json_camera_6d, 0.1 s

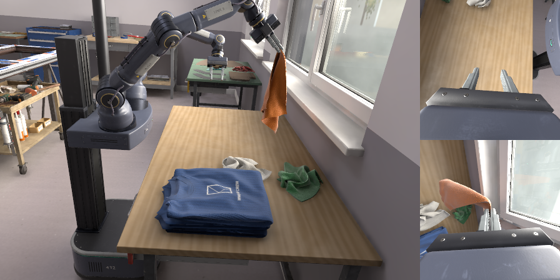R 273 -361 1143, 66 68 32, 75 -61 -26, 3. L 37 -347 1628, -4 98 -19, -100 -5 -4, 49. Base. Camera 1421, 7 -91 -41
{"right": {"position": [0.273, -0.361, 1.143], "rotation": [-0.014, -0.412, 0.911, 0.752, -0.605, -0.262], "gripper": 0.003}, "left": {"position": [0.037, -0.347, 1.628], "rotation": [0.053, -0.185, -0.981, -0.998, -0.048, -0.045], "gripper": 0.049}, "base": [0.000, 0.000, 0.000]}

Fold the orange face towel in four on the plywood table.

{"right": {"position": [0.261, -0.366, 1.145], "rotation": [-0.014, -0.416, 0.909, 0.770, -0.584, -0.255], "gripper": 0.000}, "left": {"position": [0.037, -0.347, 1.625], "rotation": [0.051, -0.220, -0.974, -0.998, -0.044, -0.043], "gripper": 0.049}, "base": [0.000, 0.000, 0.000]}
